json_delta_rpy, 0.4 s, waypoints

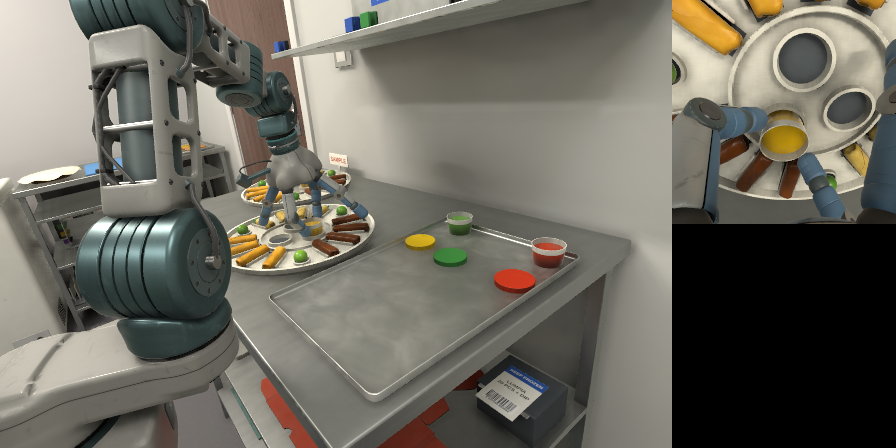R 526 190 43, 19 3 -98, 79 59 17, 48, tips 0 -34 157, 114 0 146, 0 33 158, -115 0 146. Base. Camera 187 -472 320, 48 80 -37, 82 -56 -14

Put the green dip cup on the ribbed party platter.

{"arm": {"position": {"x": 39.8, "y": -40.9, "z": 32.7}, "rotation": {"roll": 2.0, "pitch": -1.4, "yaw": -6.8}, "grip": 0.32, "thumb": {"thumb_x": 0.0, "thumb_y": -1.5, "thumb_z": 0.0}, "index": {"index_x": 7.7, "index_y": 0.0, "index_z": -6.7}, "middle": {"middle_x": 0.0, "middle_y": 1.6, "middle_z": 0.0}, "ring": {"ring_x": -7.6, "ring_y": 0.0, "ring_z": -6.6}}, "base": {"forward": 0.1, "left": 0.0, "turn_left": 0.0}}
